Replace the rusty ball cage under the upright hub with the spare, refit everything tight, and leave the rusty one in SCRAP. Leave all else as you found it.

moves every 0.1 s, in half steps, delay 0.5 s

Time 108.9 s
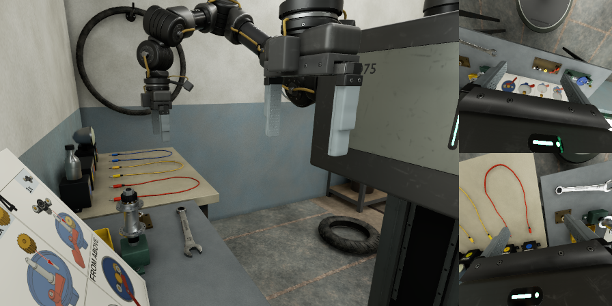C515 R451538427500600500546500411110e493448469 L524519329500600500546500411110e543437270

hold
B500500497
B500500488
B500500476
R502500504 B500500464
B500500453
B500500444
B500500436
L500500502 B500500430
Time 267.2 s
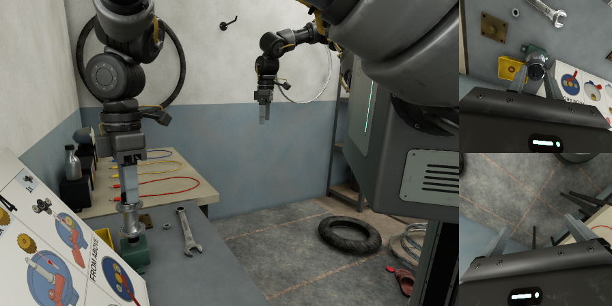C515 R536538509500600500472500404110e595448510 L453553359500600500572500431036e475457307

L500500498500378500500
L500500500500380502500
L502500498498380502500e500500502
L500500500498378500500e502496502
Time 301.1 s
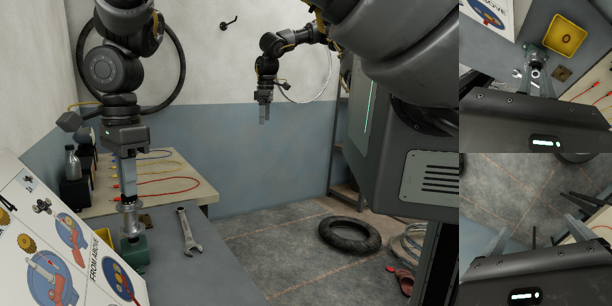C515 R536538509500600500472500404110e595448510 L453550359500600500450500587016e476455306

L502500498502622498500e498504496
L502500498500622498500e496506498
L502500498500622498500
L502500498500622498500e500500500
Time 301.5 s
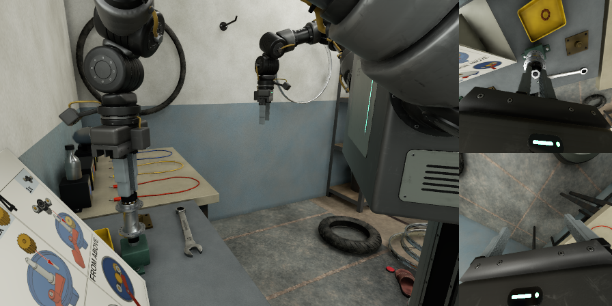C515 R536538509500600500472500404110e595448510 L453550359500600499536500593016e476455307

L502500498500620498500
L500500498500620498500e496506498
L500500498500620498500
L500500498500608498500
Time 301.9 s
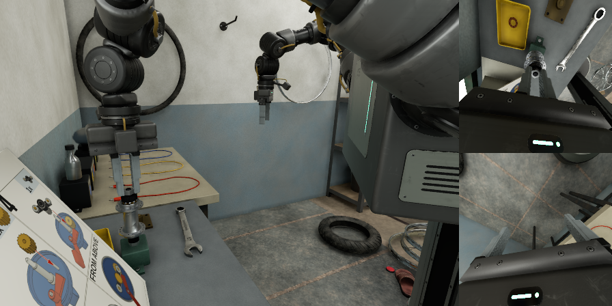C515 R536538509500600500472500404110e595448510 L453550359500600500595500530016e476455307

L500500498500590500500
L500500498500552500500
L500500498500518500500
hold
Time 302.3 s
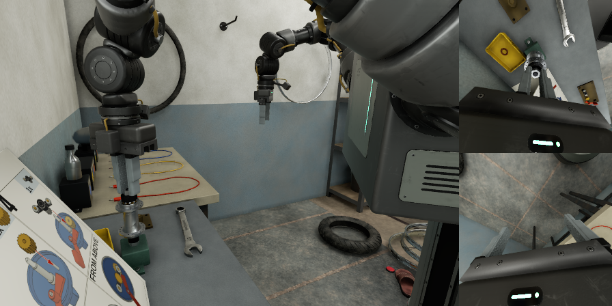C515 R536538509500600500472500404110e595448510 L453550359500600500584500445016e476455306

hold
L500500498500500500510
L500500498500500500508
hold
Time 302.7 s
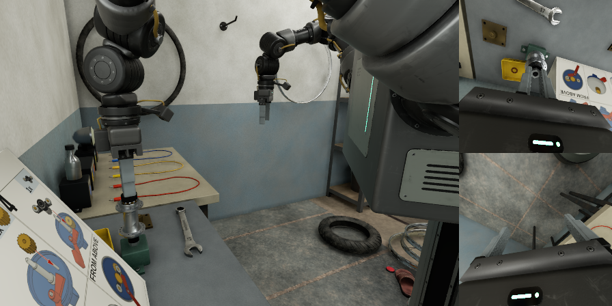C515 R536538509500600500472500404110e595448510 L453551359500600500545500410016e477453307

hold
L500500500500474500500
L500500502500428500500
L500500502500392500500
L500500498498382500500
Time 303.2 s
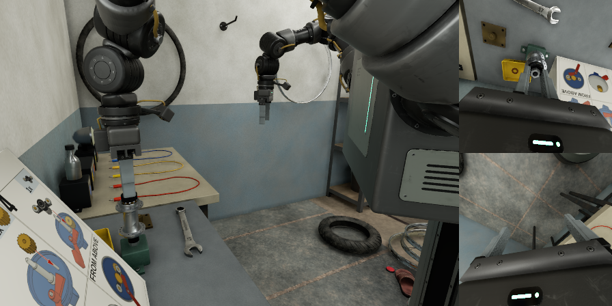C515 R536538509500600500472500404110e595448510 L453551359500600500544500410024e477453307

L500500498498382500500e492516494
L500500500500380500500
L500500500500378500500
L500500500500378500500
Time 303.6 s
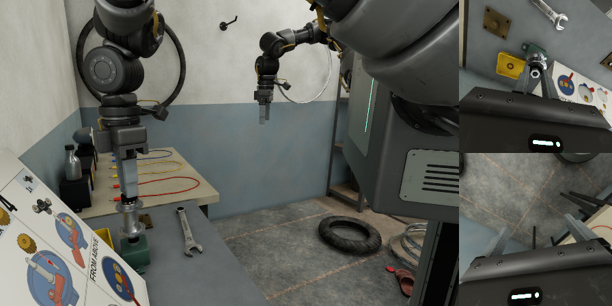C515 R536538509500600500472500404110e595448510 L453551359500600500579500439024e476456306

L500498500500380500500e494514496
L500500500498380500500
L500500500498380500500e500500502
L502500500500382502500
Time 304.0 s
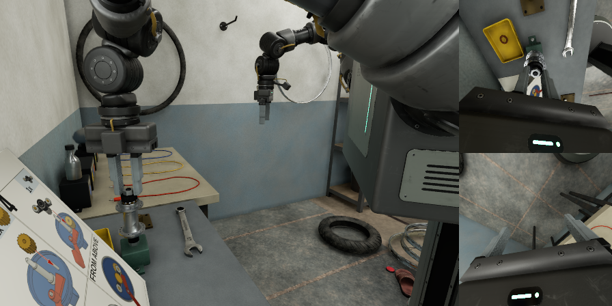C515 R536538509500600500472500404110e595448510 L453551359500600500597500522024e474460304

L502498500500380502500e500500500
L500500500500380500500e502496502
L500500498500380500500
L500500500500380500500e500500502
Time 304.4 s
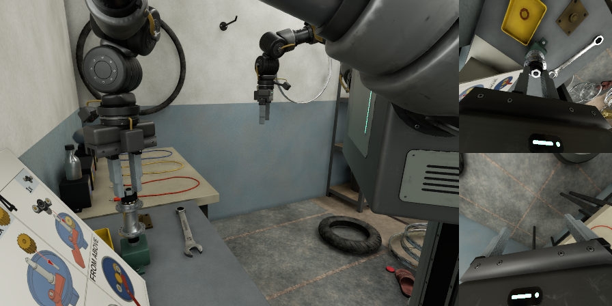C515 R536538509500600500472500404110e595448510 L453551359501600500545500589024e473463304

L500500500500380498500e500500504
L500498500500380500500e500498502
L500500500500394500500e502494502
L500500498500418500500
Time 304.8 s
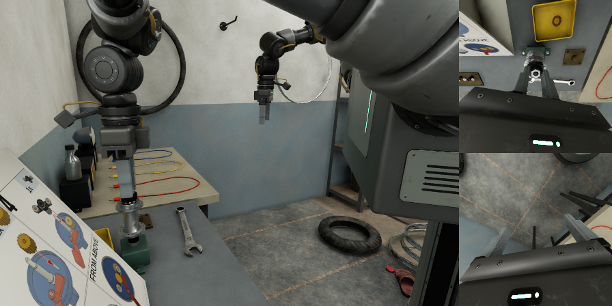C515 R536538509500600500472500404110e595448510 L453550359500600500460500591024e473463303

L500500500500446500476
L500500500500476500500
hold
hold
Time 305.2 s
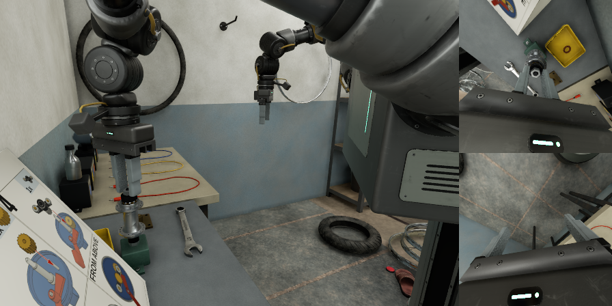C515 R536538509500600500472500404110e595448510 L453550359500600500405500531024e473462303

L500500498500526500500
L500500498500574500500
L500500498500608500500e510478510
L500500500500620500500
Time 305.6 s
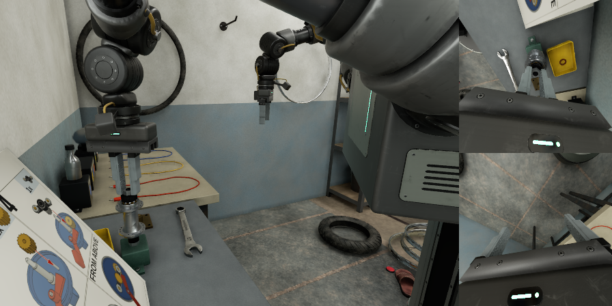C515 R536538509500600500472500404110e595448510 L453550359500600500400500507016e472463303

L500500500500620500500
L500500500500620500500
L500500500500620500500e512476510
L500500498500620500500
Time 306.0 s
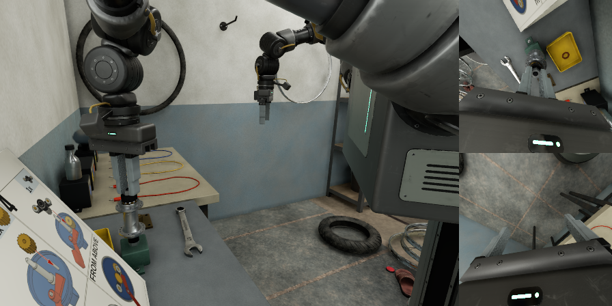C515 R536538509500600500472500404110e595448510 L453550359500600500414500550016e473461304

L500500498500620500500e504494504
L500500498500622500500
L500500498500620500500e500502500
L500500498500622500500
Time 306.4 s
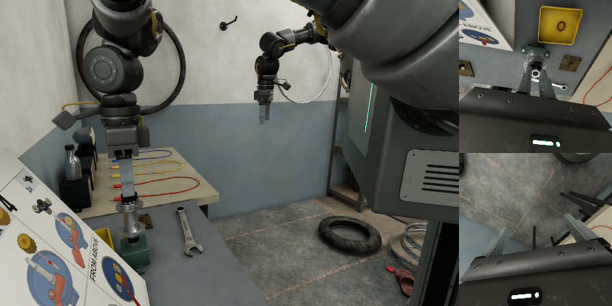C515 R536538509500600500472500404110e595448510 L453550359500600500483500599016e475456306

L500500498500620498500e496506498
L500500498500620500500
L500500498500618500500e500498500
L500500498500616498500e500502500
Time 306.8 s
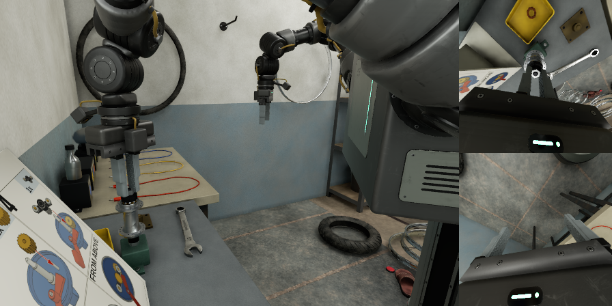C515 R536538509500600500472500404110e595448510 L453551359500600500566500575016e476455306

L500500498500602498500
L500500498500582500500
L500500498500552500500e498500500
L500500498500524498500
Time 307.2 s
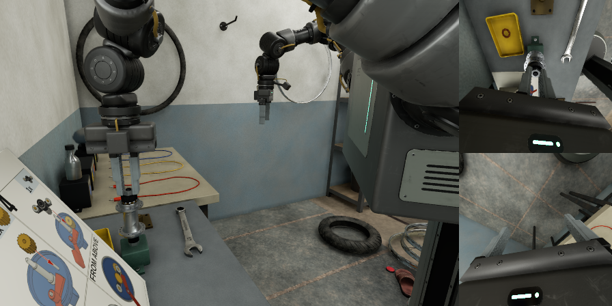C515 R536538509500600500472500404110e595448510 L453551359500600500600500496016e476455306

hold
hold
L500500498500498500500
L500500498500494500512
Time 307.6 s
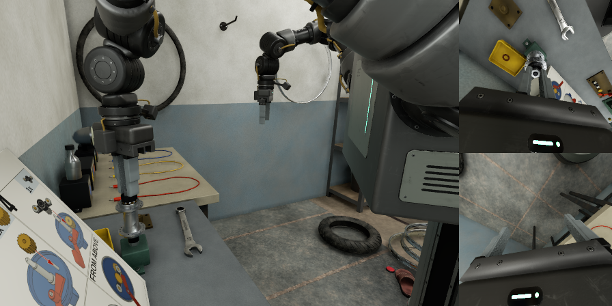C515 R536538509500600500472500404110e595448510 L453551359500600500581500441016e476455307

hold
hold
hold
L502498502
L502486502500502500500
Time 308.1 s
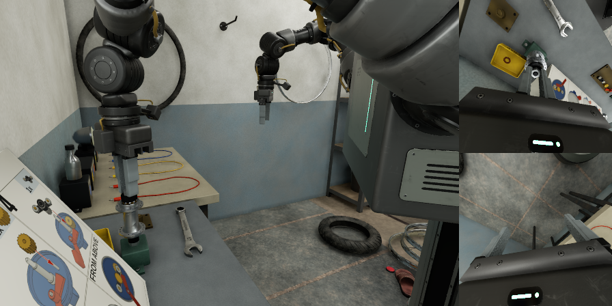C515 R536538509500600500472500404110e595448510 L453551359500600500580500440016e476455306

L502472500500500500500
L504464504500478500500
L512466510500450500514
L523478523500424500500
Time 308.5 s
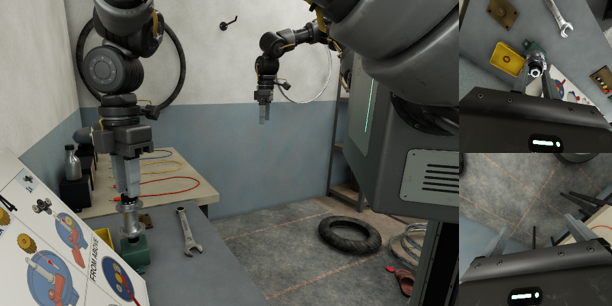C515 R536538509500600500472500404110e595448510 L453550359500600500581500442028e476455306

L531488531500408500500
L535500533500398500500
L535510533500396500500
L533518531500394500500e491522524
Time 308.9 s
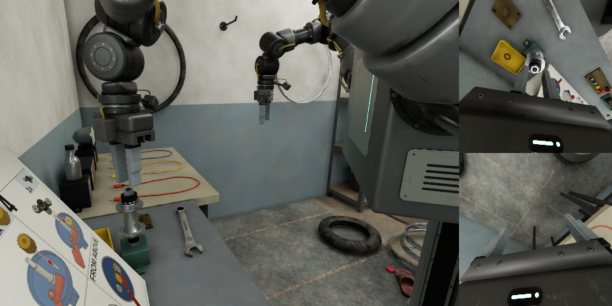C515 R536538509500600500472500404110e595448510 L454544360500600500590500456028e478452306

L531522527500396498500e491522524
L527524525500394500500
L525528523500394500500e495516526
L523530523500396500500e497514526
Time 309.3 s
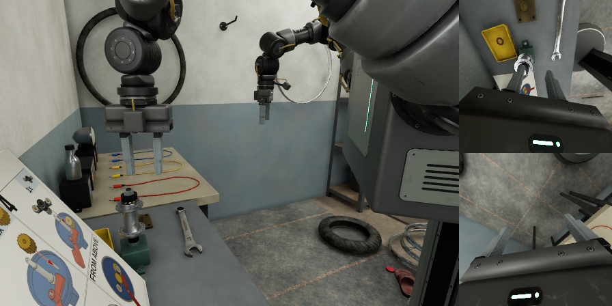C515 R536538509500600500472500404110e595448510 L461543367500600500597500526042e476455309

L521530521500394500500e491524522
L519534519500394500500e487536519
L517538515500396500500e487540517
L515538515500394500500e493526520
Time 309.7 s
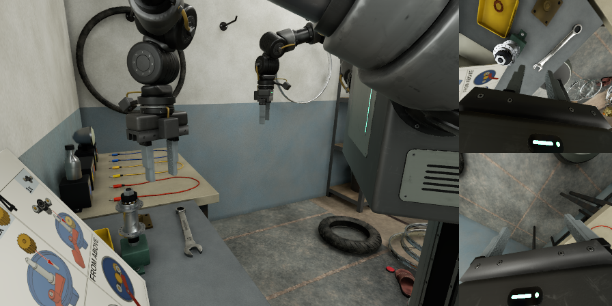C515 R536538509500600500472500404110e595448510 L467549372500600500551500586042e474460314

L515538515500394500500e495522522
L513540513500396500500e491532516
L512544510500396500500e489544516
L508548506500396500500e488550509
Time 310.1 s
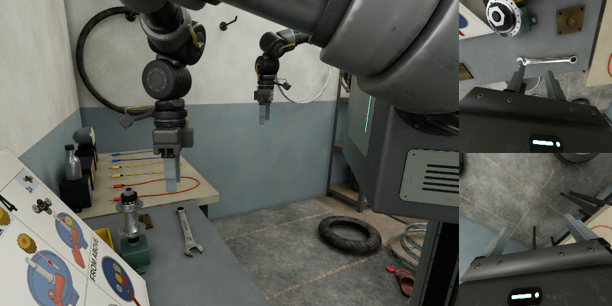C515 R536538509500600500472500404110e595449510 L472556377500600500478500597042e472466319

L508550506500396500500e493534514
L506548504500404500500e497528518
L506544502500414500500e496534512
L504536502500436500500
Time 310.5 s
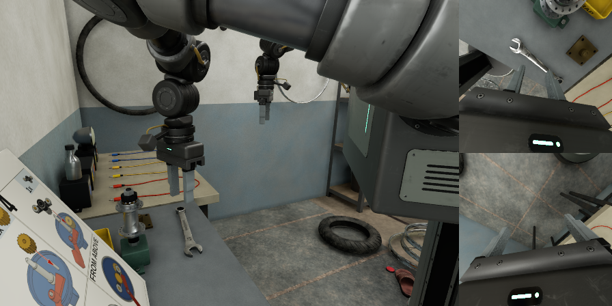C515 R536538509500600500472500404110e595448510 L474565379500600500416500554042e471473322

L500526500500456500500
L498514500500478500500
hold
hold
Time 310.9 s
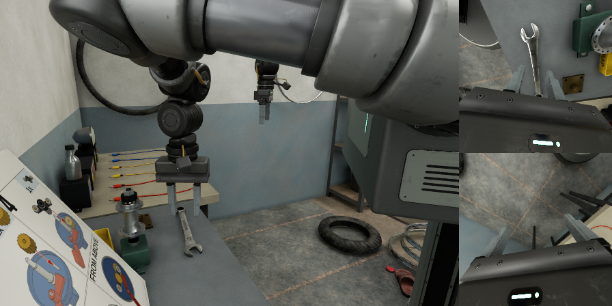C515 R536538509500600500472500404110e595448510 L476575380500600500401500487042e469481325

hold
L498510510
L495520518500498500500
L495528518
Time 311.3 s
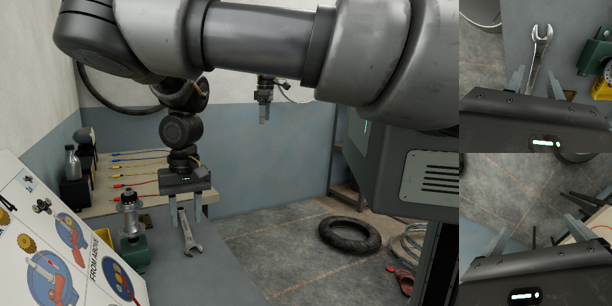C515 R536538509500600500472500404110e595448510 L476579381500600500406500467042e469485326

L497530512
L500528504
L500520500
L500510500
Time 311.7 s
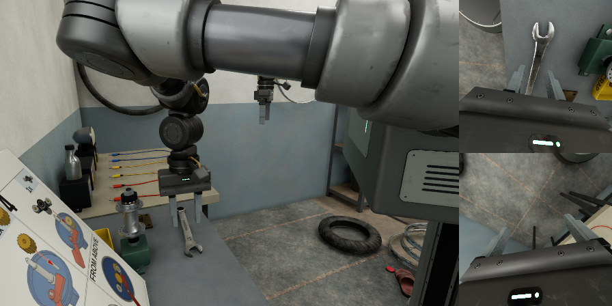C515 R536538509500600500472500404110e595448510 L475581382500600500406500466042e469486328

hold
hold
hold
L500500498500500500460
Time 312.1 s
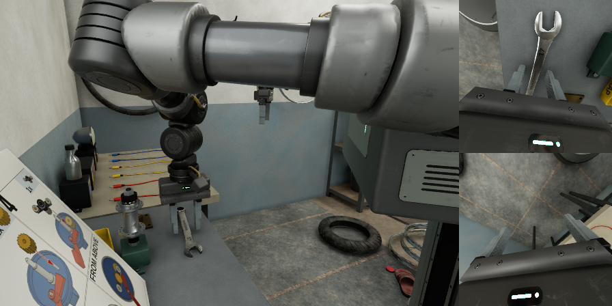C515 R536538509500600500472500404110e595448510 L475586384500600500406500466042e469490330

L500500498500500500460
L500500500500500500460
L500500500500500500471
hold
hold
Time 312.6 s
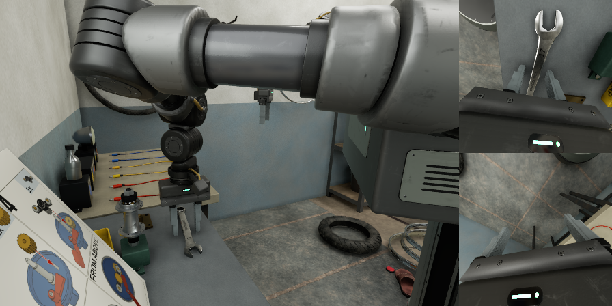C515 R536538509500600500472500404110e595448510 L475587384500600500406500466042e469491330

L500490500
L500474500
L490452504500496500500
L476434511500490500500e506452498
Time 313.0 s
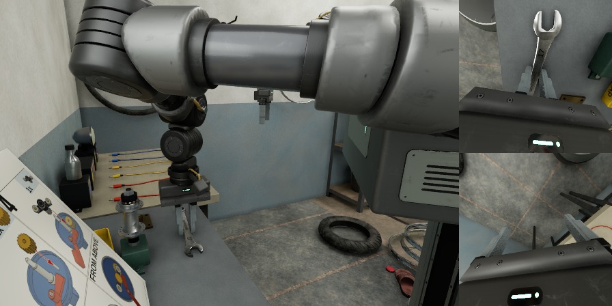C515 R536538509500600500472500404110e595448510 L475587384500600500406500466017e469491330

L455424518500486500500e510444502
L437420523500482500500e515444515
L429422525500480500500e521442525
L423424525500480502500e525446533
L423430521500482502500e525458533
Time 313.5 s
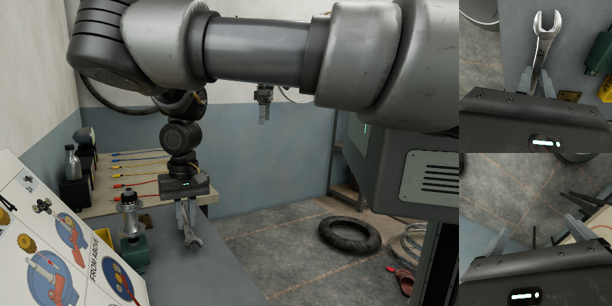C515 R536538509500600500472500404110e595448510 L473580385500600500407500464017e469485329

L429438511500484502500e521472529
L448450496500488502500e513478515
L469466481500490500500e506478492
L489480472e501478478
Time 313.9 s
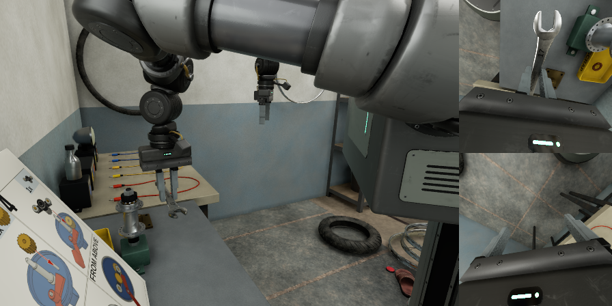C515 R536538509500600500472500404110e595448510 L460563389501600500412501452017e474473334

L503492472e497482470
L507498482e499486478
hold
L502500498500500500500
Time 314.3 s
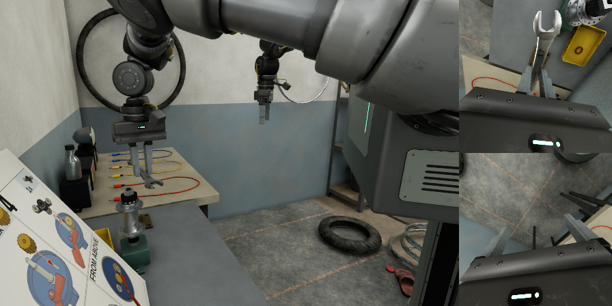C515 R536538509500600500472500404110e595448510 L447551391500600500418500443017e477467337

hold
hold
L500498500500506500500
L498498500500518500500
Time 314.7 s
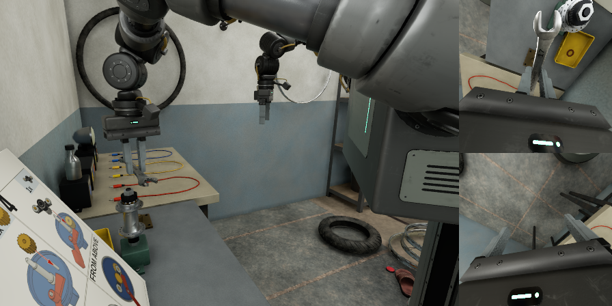C515 R536538509500600500472500404110e595448510 L447550386500600500419500442017e476464333

L496498500500526500500
L496500498500530500500
L498500498500530500500
L500498500500530500500
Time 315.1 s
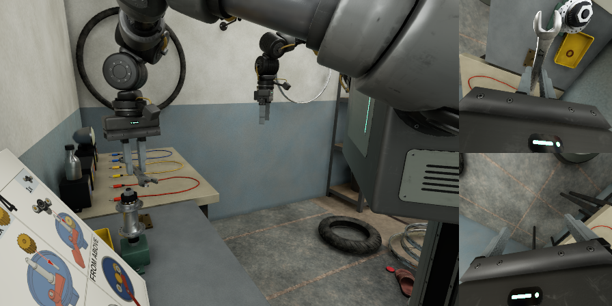C515 R536538509500600500472500404110e595448510 L447550386500600500419500442017e476464333

L500498498500530500500
L502498494502530500500
L504498490502522500500
L504498488500510500500
